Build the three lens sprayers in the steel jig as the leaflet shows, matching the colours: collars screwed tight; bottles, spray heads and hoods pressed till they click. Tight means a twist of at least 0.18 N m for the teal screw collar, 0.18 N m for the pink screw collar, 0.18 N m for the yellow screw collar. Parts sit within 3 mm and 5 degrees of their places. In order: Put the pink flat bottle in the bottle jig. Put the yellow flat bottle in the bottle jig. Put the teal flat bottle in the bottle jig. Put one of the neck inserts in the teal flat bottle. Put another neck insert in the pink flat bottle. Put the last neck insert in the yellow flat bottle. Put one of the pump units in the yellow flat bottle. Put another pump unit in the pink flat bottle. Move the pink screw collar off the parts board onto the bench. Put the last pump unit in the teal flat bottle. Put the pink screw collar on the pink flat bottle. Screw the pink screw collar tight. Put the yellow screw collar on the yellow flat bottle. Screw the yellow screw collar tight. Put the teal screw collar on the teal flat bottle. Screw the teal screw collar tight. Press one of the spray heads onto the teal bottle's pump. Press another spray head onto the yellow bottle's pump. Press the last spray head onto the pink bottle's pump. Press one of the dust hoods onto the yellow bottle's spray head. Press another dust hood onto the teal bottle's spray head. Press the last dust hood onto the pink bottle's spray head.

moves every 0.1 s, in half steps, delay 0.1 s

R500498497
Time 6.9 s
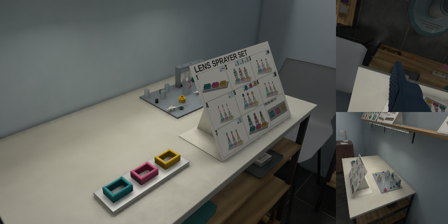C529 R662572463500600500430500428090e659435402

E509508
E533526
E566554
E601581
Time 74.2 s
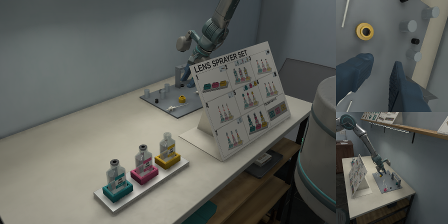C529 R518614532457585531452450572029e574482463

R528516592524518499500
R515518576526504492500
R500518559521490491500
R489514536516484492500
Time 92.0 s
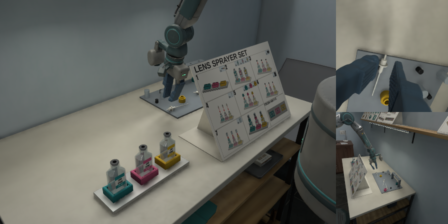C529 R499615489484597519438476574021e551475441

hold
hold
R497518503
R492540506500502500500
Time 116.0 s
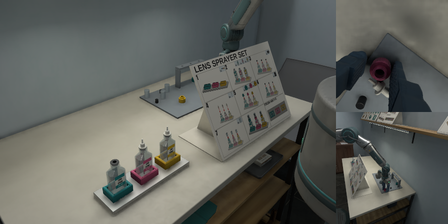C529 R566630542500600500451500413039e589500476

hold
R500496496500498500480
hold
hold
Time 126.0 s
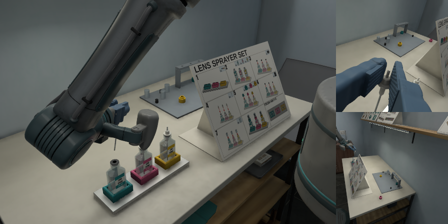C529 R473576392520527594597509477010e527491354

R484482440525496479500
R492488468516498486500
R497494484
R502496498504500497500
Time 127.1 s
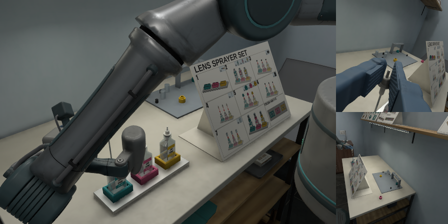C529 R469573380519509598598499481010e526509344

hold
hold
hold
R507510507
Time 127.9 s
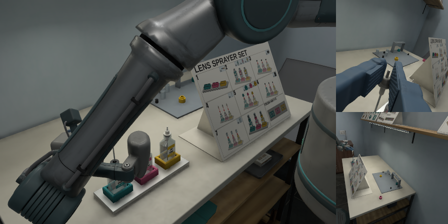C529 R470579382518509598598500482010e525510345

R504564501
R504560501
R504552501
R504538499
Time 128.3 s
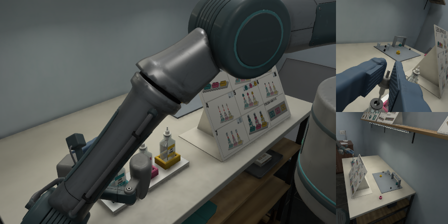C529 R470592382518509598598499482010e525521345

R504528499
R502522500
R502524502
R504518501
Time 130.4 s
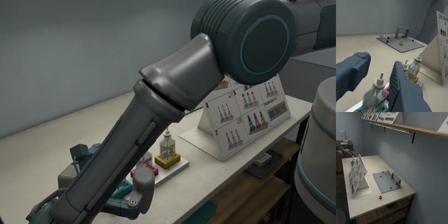C529 R473595381517523596598505482038e525509346

R555474616439502502500
R558478618429500495500
R559480617421494488500
R558482614416488486500
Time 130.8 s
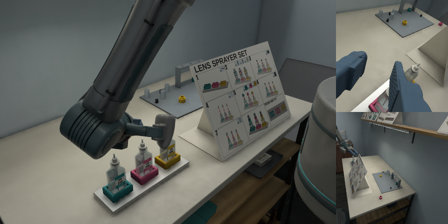C529 R482591401516555582598498481038e529481361

R557484609418484486500
R555484604422482488500
R558482603428482493500
R566480606434484496500
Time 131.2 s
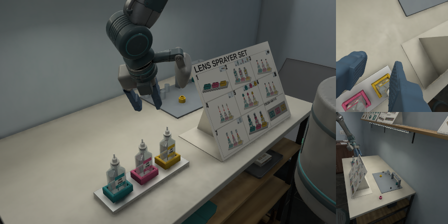C529 R493588423517589542598482498038e541457390

R575480607446488497500
R580480606458492499500
R586480600472498500500
R595482598484504498500
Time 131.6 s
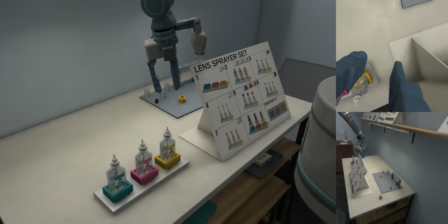C529 R506585445516598506598483513038e554451413

R599484597496510497500
R602486596506516497500
R604486594510518497500
R605486594512518497500
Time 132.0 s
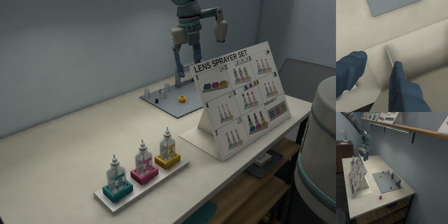C529 R526582465517599499598484508038e565448426

R604484595514516497500
R603486593514516496500
R601486592514516498500
R602488594514516497500
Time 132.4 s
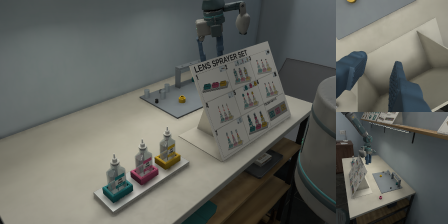C529 R546579485518598505598483495038e576445433

R601494597512514499500
R599506598510512501500
R593520599506506503500
R587534596505502503500
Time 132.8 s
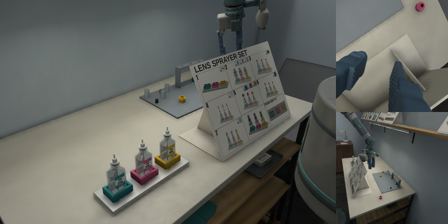C529 R567579504517598509597484484038e587446442

R580552594501496506500
R571566590497490509500
R564580587496486511500
R558588581494486513500
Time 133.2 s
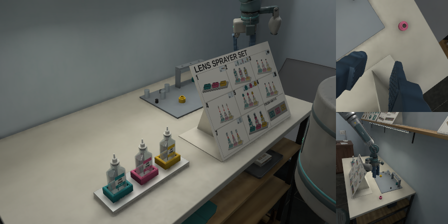C529 R583589524512599509598489485038e596456456

R555594572491490513500
R550592561491494511500
R540578543495498508500
R526556524496500506500
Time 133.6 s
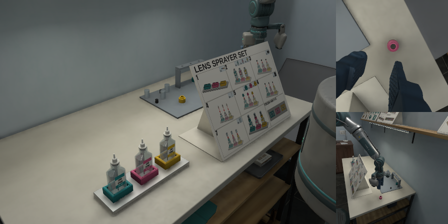C529 R595607539503600502600497493038e605475471

R513532509
R504516504
R500506500500500500500
hold
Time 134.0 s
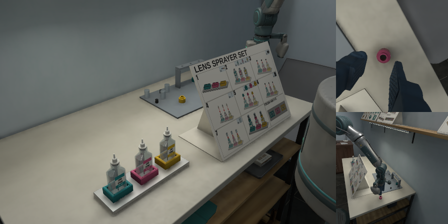C529 R599616543500600500600500493038e608484476

hold
hold
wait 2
R498496496
R495496492
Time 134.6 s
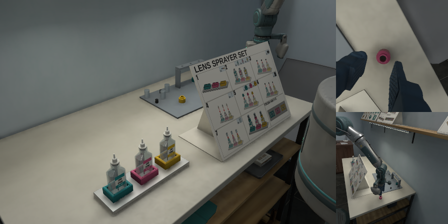C529 R599616543500600500600500493038e608485476

hold
hold
hold
R502514498
R502534498
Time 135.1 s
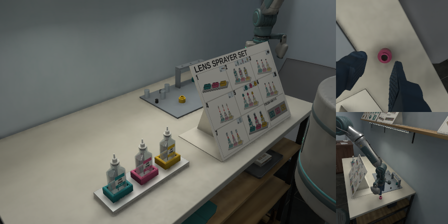C529 R598616543500600500600500493038e607484476

R502550496
R502554498
R502550496
R500544496
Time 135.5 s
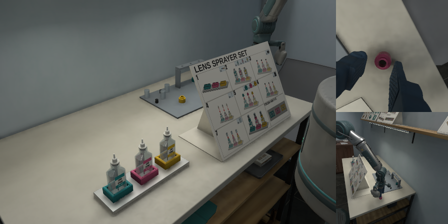C529 R598625543500600499600500493038e607491478

R498528498
R496516498
R496504498
hold
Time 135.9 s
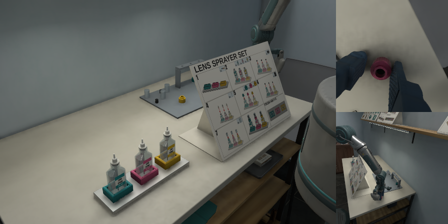C529 R598632543500600499600500493038e607497480

hold
R502498498500500500480
hold
R500496496
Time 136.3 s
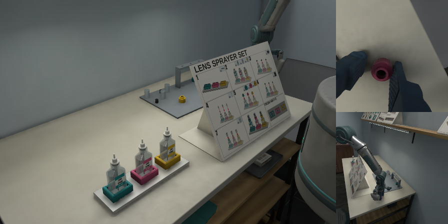C529 R598633543500600500600500493038e607497480

hold
hold
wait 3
R500472498
R498446494
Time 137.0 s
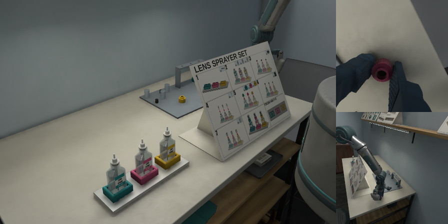C529 R598632543500600500600500493027e607497480

R484414481498496496500
R467402460493490490500
R448394446491484487500
R439400435489480485500
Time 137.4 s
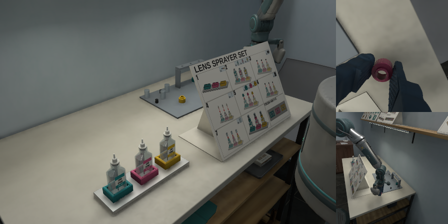C529 R595618539502600498600497496027e604485475

R435406429486476484500
R429412427486474484500
R424422423489474487500
R418432417493472491500
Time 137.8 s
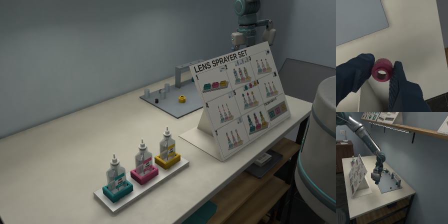C529 R582600526514599493598487512027e594470465

R416442413496470497500
R414450412502468500500
R412458409505468503500
R409466408507468504500
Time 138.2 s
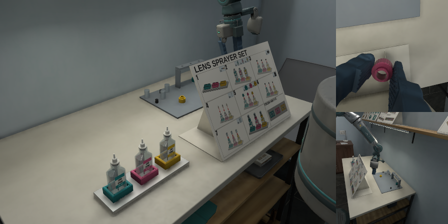C529 R565588510519598495593484532027e584458453

R409470408509468505500
R407472408511470505500
R408474408509470505500
R408476404507472504500
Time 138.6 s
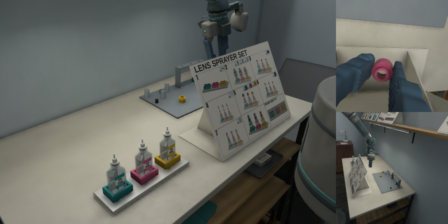C529 R547582492516598505585483551027e576448437

R411480403505474503500
R410484402504476505500
R413490400501480506500
R415494399496484505500
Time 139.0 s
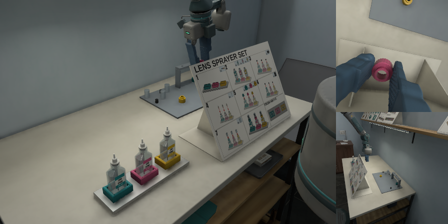C529 R528578473513598513574482565027e569444424

R419498397493488504500
R419502395489492506500
R422508392487494507500
R426514391487492507500
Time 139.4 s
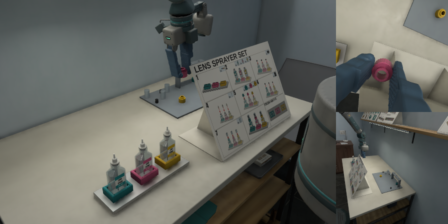C529 R511578452509599511568486572027e562444413

R433520387487490507500
R438524386488486505500
R444530384490482506500
R450536383491478505500
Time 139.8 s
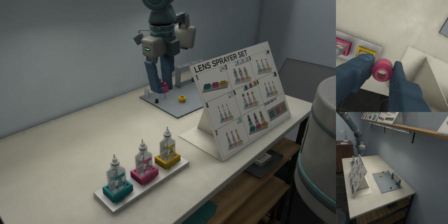C529 R497582429505600504563493577027e554447405

R460538385494476505500
R469540393495474506500
R479534416496478505500
R488524442498484504500
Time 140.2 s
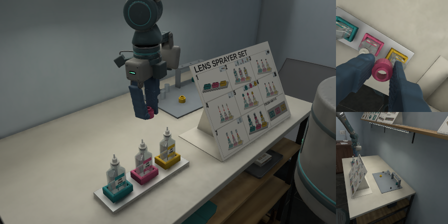C529 R488590406502600501550498587027e547452395

R492512468496490502500
R496506484
R499500494
hold
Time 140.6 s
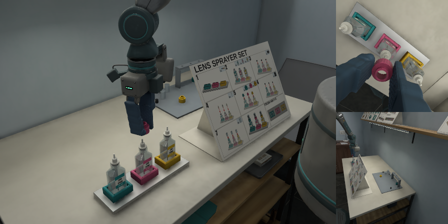C529 R486593398501600500542500591027e544454391

R504498498501500502500
hold
hold
R503496501
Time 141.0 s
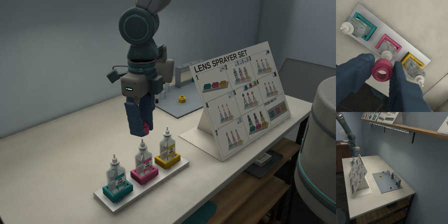C529 R486594397500600500542500591027e544454390

hold
hold
R505496502
R506496504
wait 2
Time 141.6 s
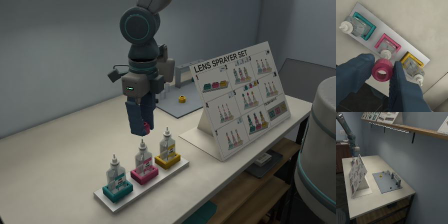C529 R486594398500600500542500591027e544454391

hold
R496514502
R493530503
R495538503
R500536500
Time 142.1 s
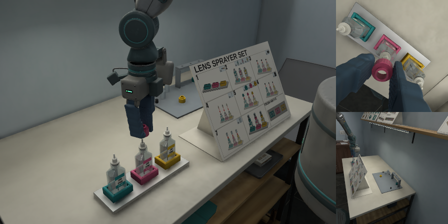C529 R485597398500600500542500591027e542456391

R504528500
R504522500
R503512501
R502508499
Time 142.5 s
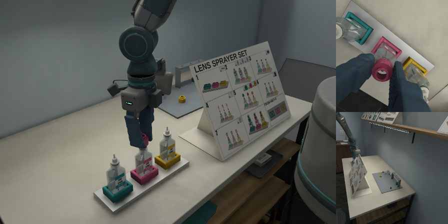C529 R485603398500600500542500591027e539461392

R503506501
R504504500
R503506501
R502506499
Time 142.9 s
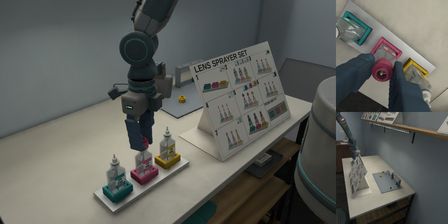C529 R485605398500600500542500591027e538462392

hold
hold
hold
R504500500
R504502500500504500500
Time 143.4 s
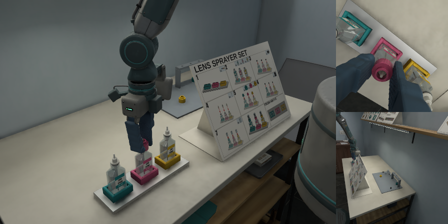C529 R485606398500600500542500591027e537463392

R505502497500524500500
R507500497500550500500
R510500493500582500500
R510500490500608500500
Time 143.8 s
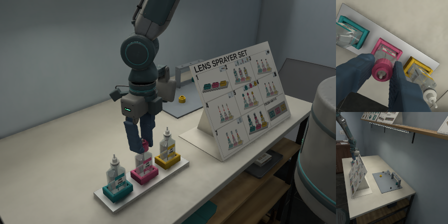C529 R485607398500600500557500582027e537463392

R509500486500622500500
R506500485500624500500
R502500484500624500500
R501500484500626502500
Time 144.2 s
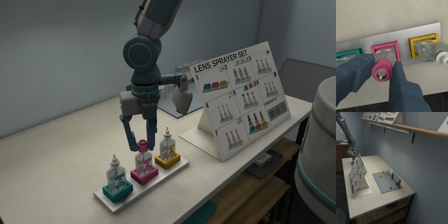C529 R487607396500600500598500518027e537462390

R497500486500626502500
R492500488498624501500
R490500489498624501500
R488500492500624503500
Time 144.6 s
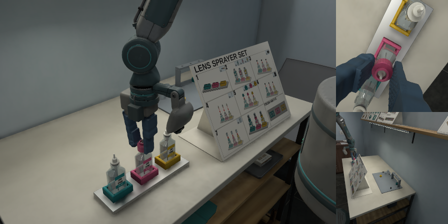C529 R486607393500600500577500436027e537463389

R486500495500624503500
R486500498499624502500
R485500501500624502500
R486500504500626502500
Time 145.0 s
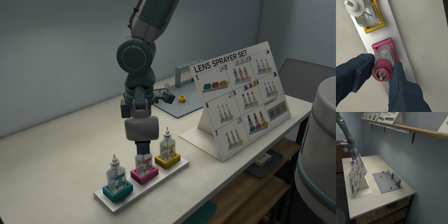C529 R484607392500600500501500400027e536464388

R487500507500626502500
R490500511501624502500
R492500513501624502500
R495500515502624501500
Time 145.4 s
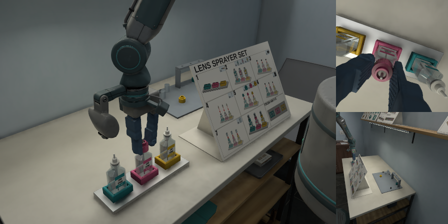C529 R481607393500600500418500443027e535465389

R499500515502624501500
R502500515502624501500
R505500516502626500500
R508500515502626500500
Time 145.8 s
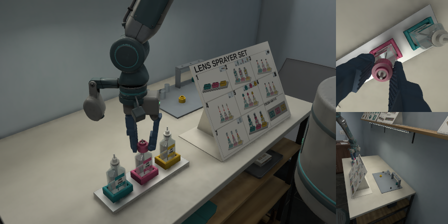C529 R480607395500600500401500515027e535466390

R511500513502626499500
R514500510502620499500
R513500507501600499500
R511500505500574500510
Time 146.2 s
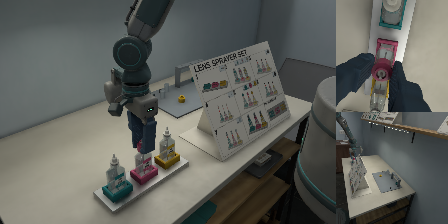C529 R482608398500600500448500585027e536465392

R508500501500542500500
hold
hold
hold
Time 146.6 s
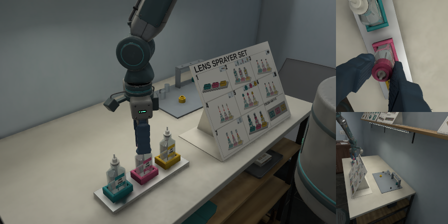C529 R483608398500600500480500598027e536465392

hold
hold
hold
R502496500500496500500
